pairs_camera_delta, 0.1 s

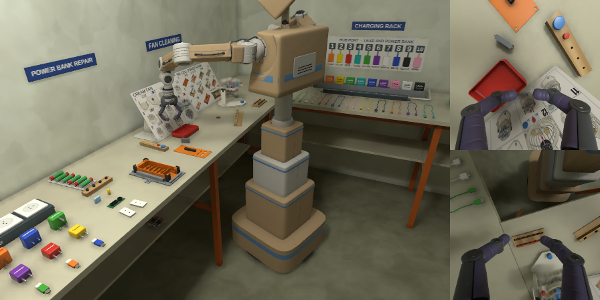R 324 -487 2109, 4 89 46, -74 34 -59, 52, tips 0 -35 146, 0 34 147. L -298 -165 1726, 4 90 44, -93 19 -32, 23, tips 0 20 130, 0 -20 131. Base. Camera 1587, -4 -89 -46

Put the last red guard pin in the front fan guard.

R: position x=+0 y=+0 z=+0 rotation rx=-0.1 ry=+0.0 rz=+0.0 thumb thumb_x=+0 thumb_y=+0 thumb_z=+0 index index_x=+0 index_y=+0 index_z=+0 | L: position x=-24 y=+39 z=-40 rotation rx=+0.0 ry=-13.6 rz=-6.7 grip=-1 thumb thumb_x=+0 thumb_y=+1 thumb_z=+1 index index_x=+0 index_y=+0 index_z=+0 | base forward=+0 left=+0 turn_left=+0.0
